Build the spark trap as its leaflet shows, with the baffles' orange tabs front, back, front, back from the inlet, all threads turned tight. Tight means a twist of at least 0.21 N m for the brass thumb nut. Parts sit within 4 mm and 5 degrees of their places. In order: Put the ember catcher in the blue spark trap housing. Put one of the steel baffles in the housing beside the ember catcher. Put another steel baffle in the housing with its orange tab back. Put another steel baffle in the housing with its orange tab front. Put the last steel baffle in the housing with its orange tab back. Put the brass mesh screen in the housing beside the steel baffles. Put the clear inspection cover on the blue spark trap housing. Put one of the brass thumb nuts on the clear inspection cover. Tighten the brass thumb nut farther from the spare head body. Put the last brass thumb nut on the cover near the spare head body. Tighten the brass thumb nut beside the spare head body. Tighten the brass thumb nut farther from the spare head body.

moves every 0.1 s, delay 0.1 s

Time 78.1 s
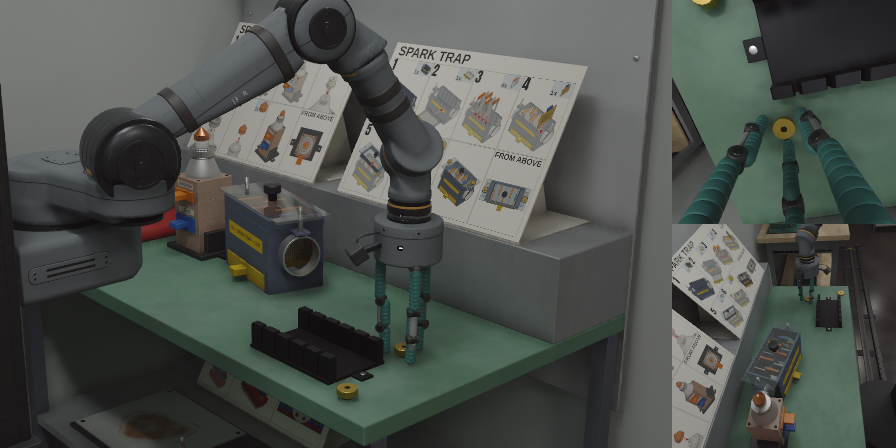C517 R527651601500600500404500529040e493532584

R500500500500500500462
hold
hold
hold
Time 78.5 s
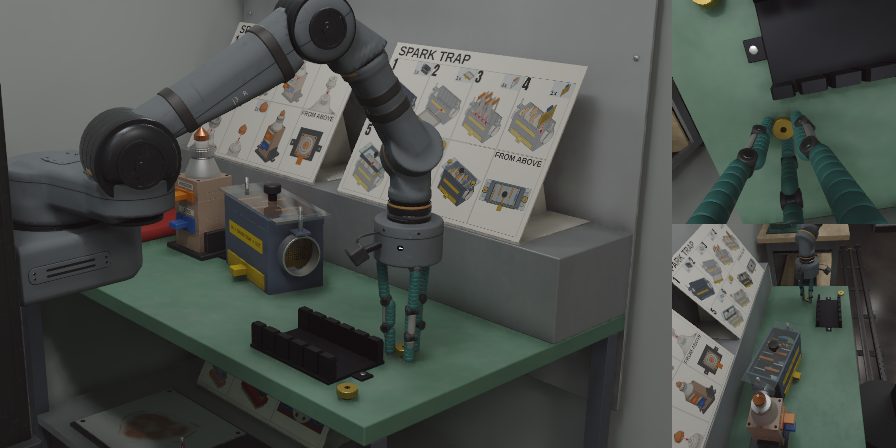C517 R527651601500600500404500529027e493532584

hold
R500499501
R498491504e495497500
R494482509e489490501
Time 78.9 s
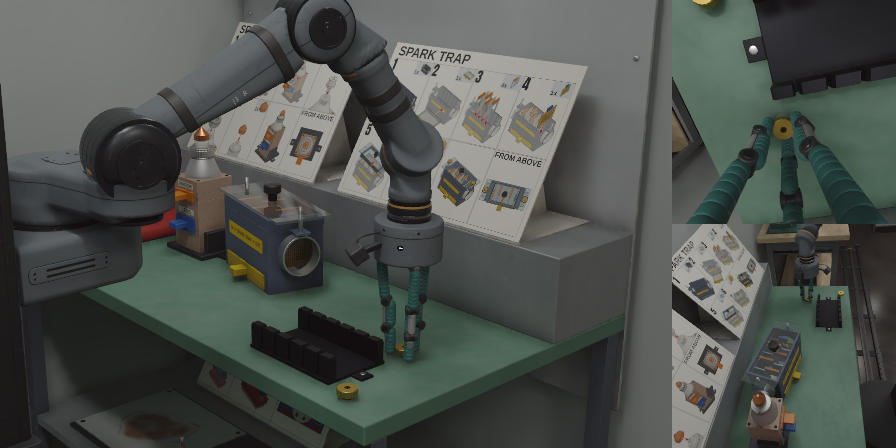C517 R527650601500600500404500529027e492531584

R488472518
R482467527500499500500
R477465537499498501500
R474465542499497501500
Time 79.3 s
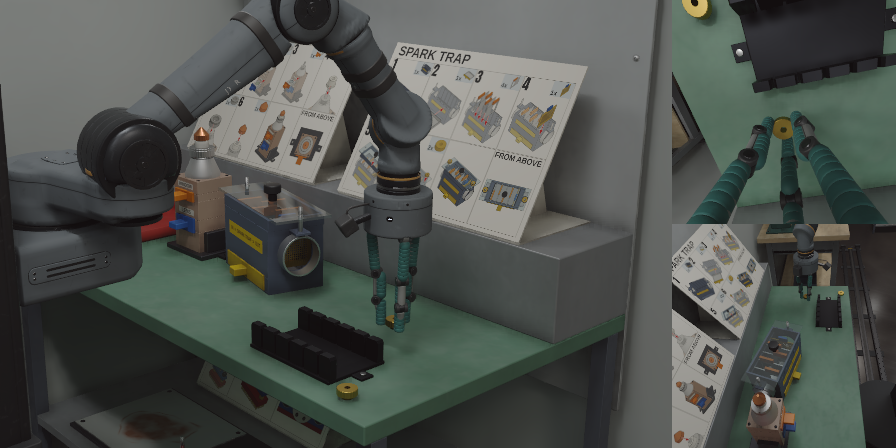C517 R522638610501600501404500529027e484522589

R472466544500496501500
R471466544500496501500
R472468543500496500500
R472468545500495500500
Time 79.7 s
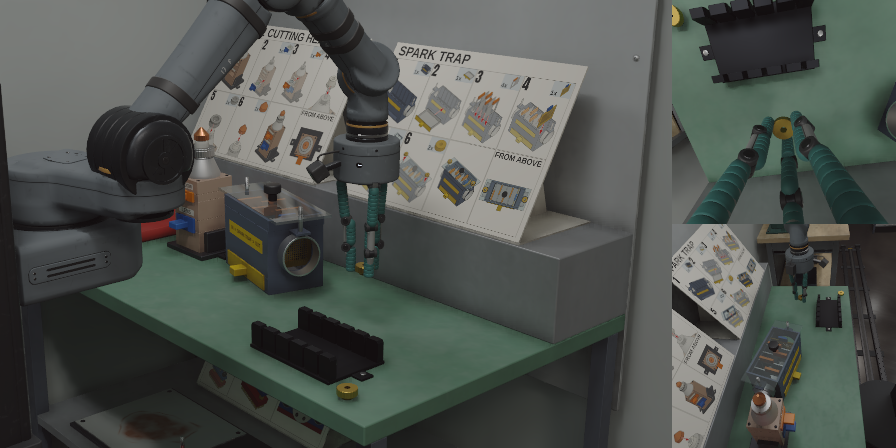C517 R510623629500600500403500523027e474514597

R472469546500495501500
R472469546500496501500
R472470545500496500500e485496521
R473472543500497500500e487498522
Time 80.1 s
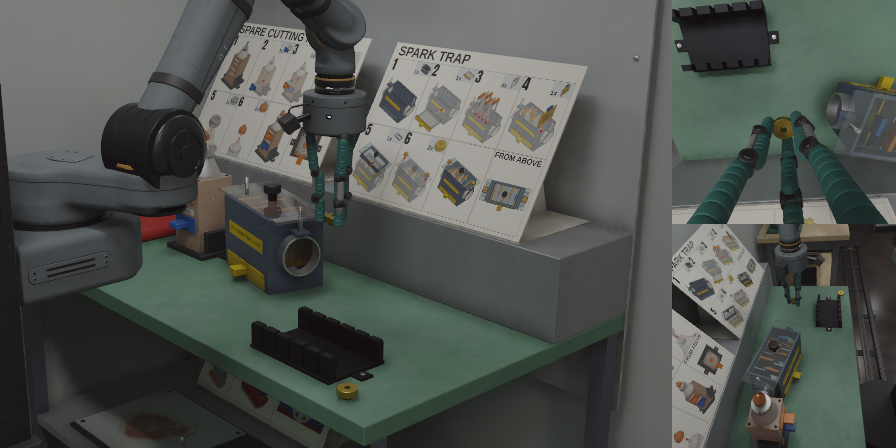C517 R498609649500600500401500517027e466510606

R476478538500498500500e490500522
R481484531e493501520
R487492521
R493498512
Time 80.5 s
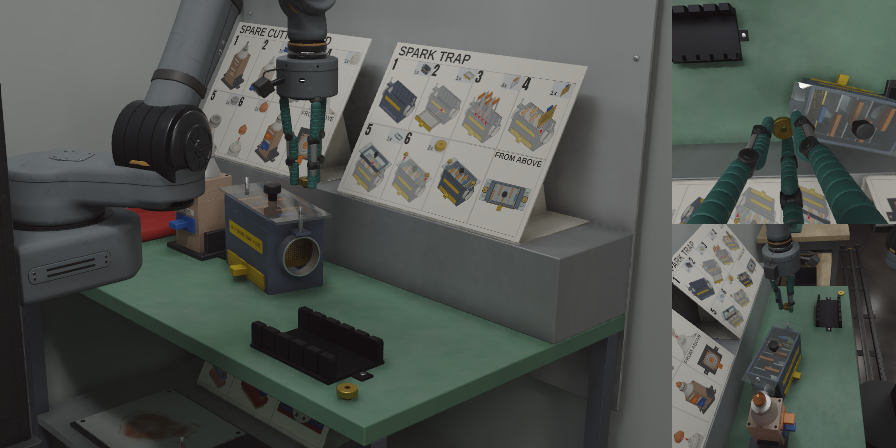C517 R488600665500600500401500514027e463510614

R497501505
hold
R500500500
hold
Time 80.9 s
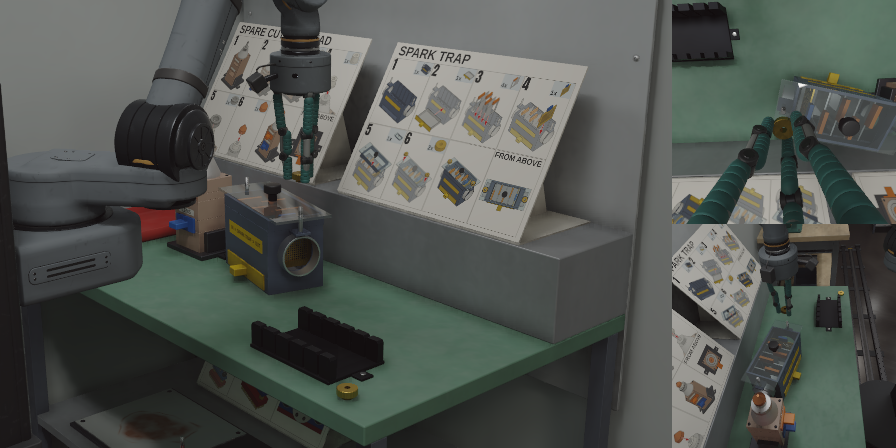C517 R487600667500600500401500514027e463511615

R500501500
R500511499
R500521499
R500524500
R500521500
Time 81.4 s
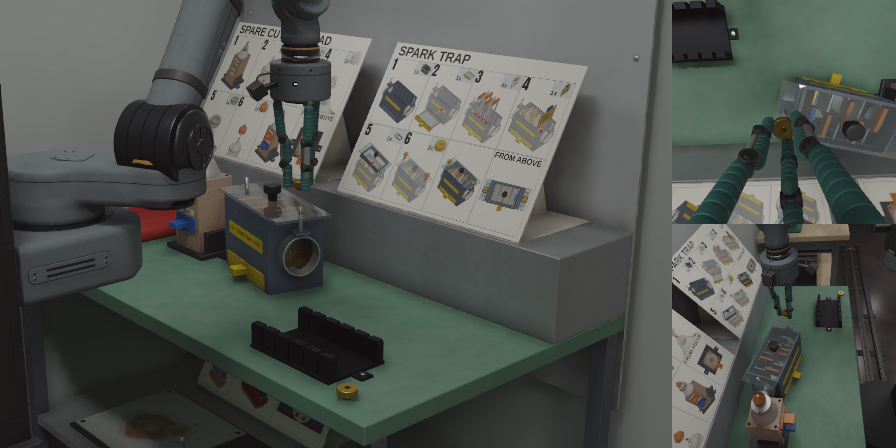C517 R487606666500600500401500514027e464513617

R500512500
R500504499
hold
hold
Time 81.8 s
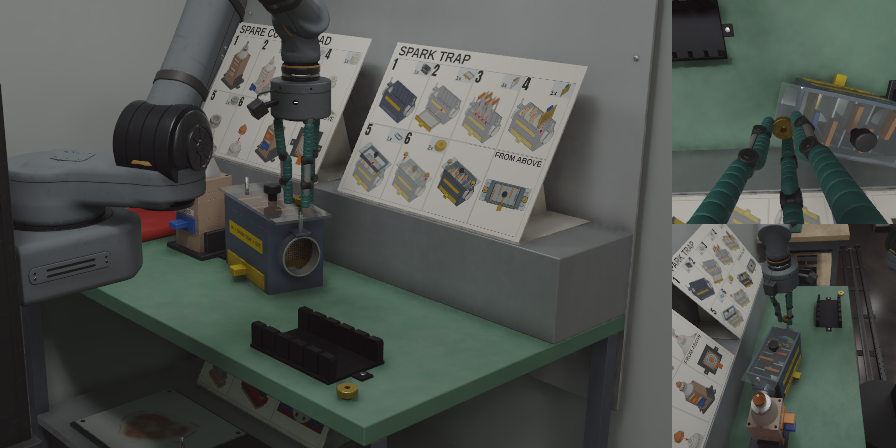C517 R487611666500600500401500514027e464514617

R500500500500497501500
R500501501500483501500
R500502501500469500500
R499503500500463500500
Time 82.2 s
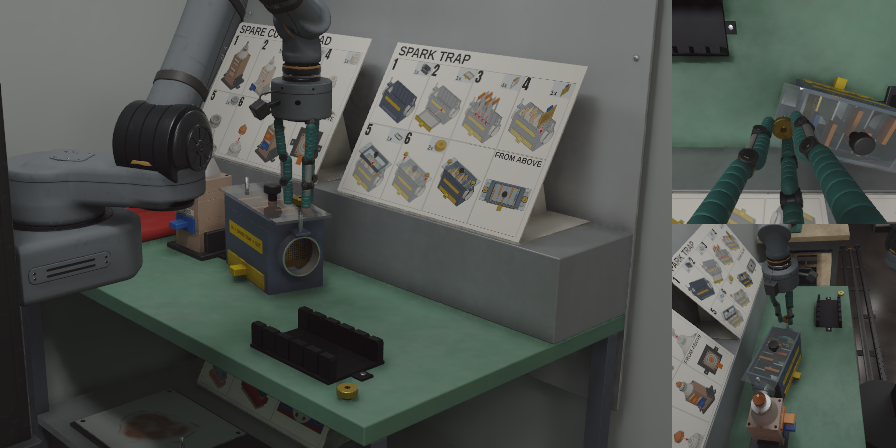C517 R487611667499600500400499497027e464514617

R499503499500462500500
R500503499500462500500
R501501500500462500500
R501501499500462500500
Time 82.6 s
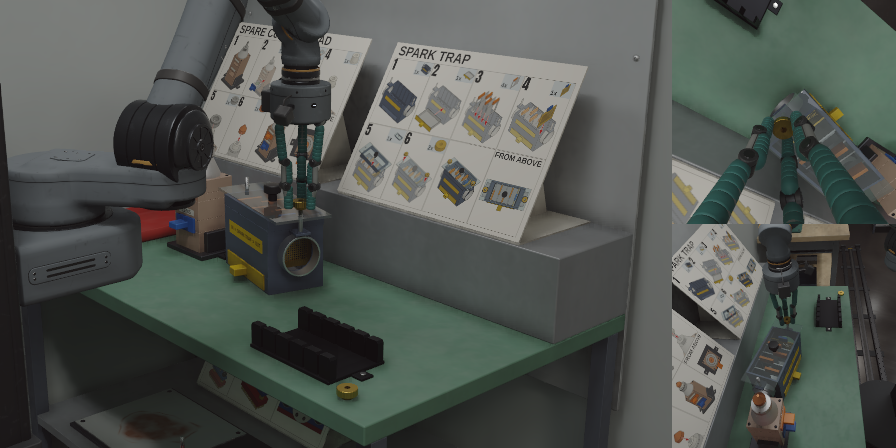C517 R486612666499600500418500443027e464514618

R501502500500462500500
R501503501500462500500
R501503501500462500500
R501503501501462500500
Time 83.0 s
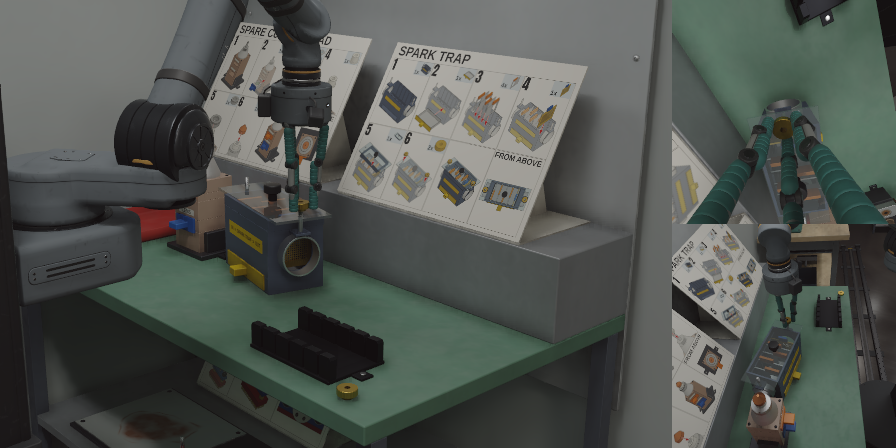C517 R487613666499600500462499408027e465514619

R500502501501462500500
R500502501501461499500
R500502500500461499500
R500502500500461500500
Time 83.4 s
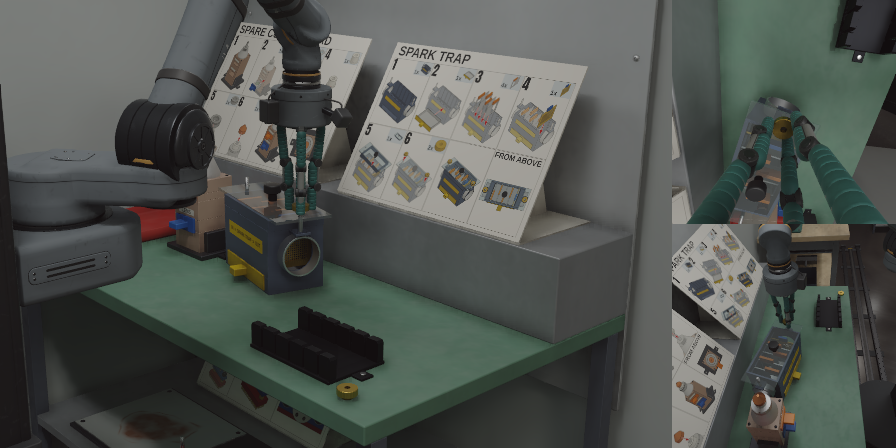C517 R486614666500600500518500402027e464513619

R501502501500464500500
R501501501500478500500
hold
hold
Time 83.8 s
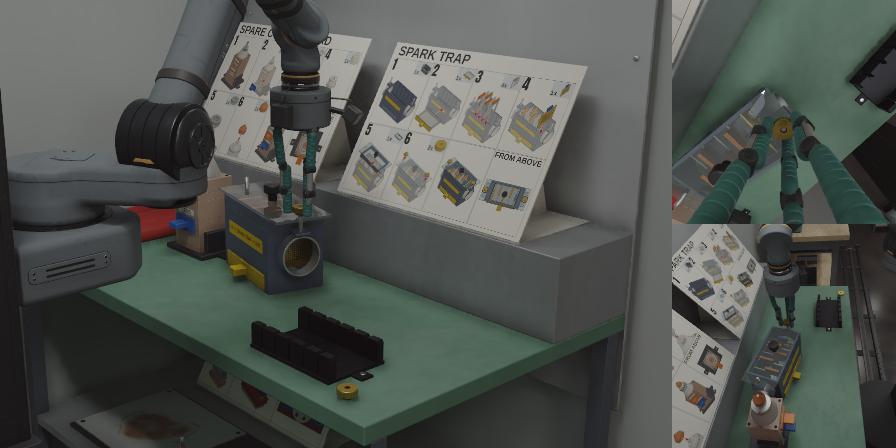C517 R487615666500600500556500417027e465513620

hold
R500501500500509500500
R500502500500525500500
R499502500500539500500
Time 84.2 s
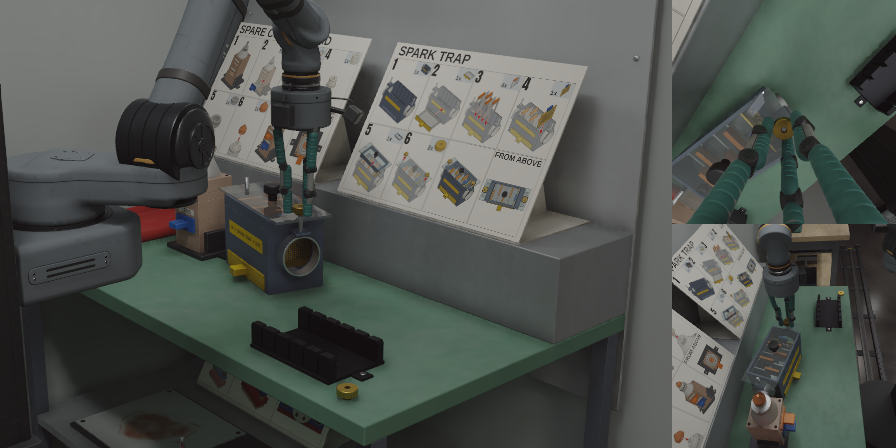C517 R487615666500600500548500412027e465513620

R499501500500547500500
R499501500500551500500
R500502500500553500500
R500501500500553500500
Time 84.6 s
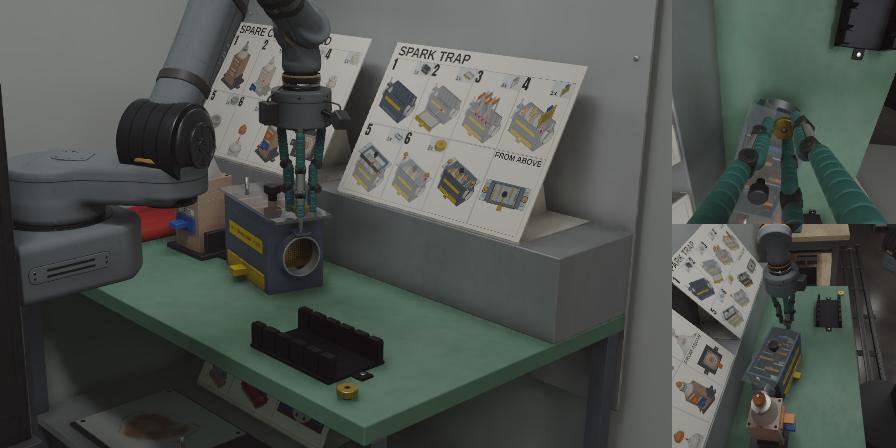C517 R487615666499600500480500402027e465513619

R500501500499553500500
R500501500499552500500
R500501500499551499500
R500501500499552500500
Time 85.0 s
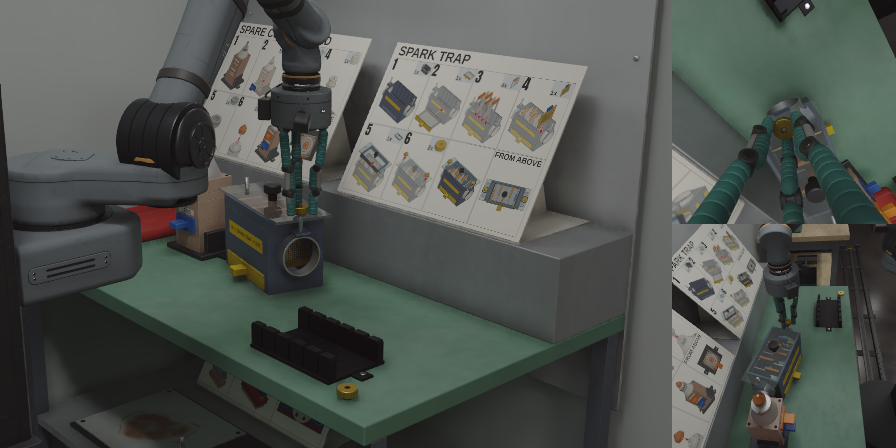C517 R486615666499600500417500444027e464513620

R500502500499552500500
R500502500499551500500
R500501500499552500500
R500501500499552500500
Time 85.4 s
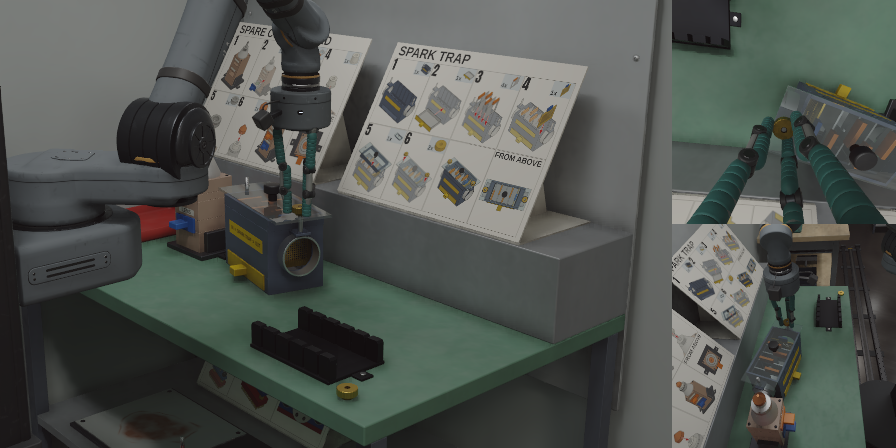C517 R486615666500600500402500518027e464512620

R500502500499551500500
R500502500499551500500
R500501500499552500500
R500501499499552500500
